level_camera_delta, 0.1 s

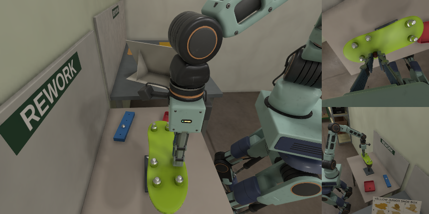R 51 341 270, 0 100 0, 3 0 100, 18. Base. Camera 576, 1 58 81, 100 -2 0

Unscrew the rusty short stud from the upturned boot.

R500500500500500500515 B500500500
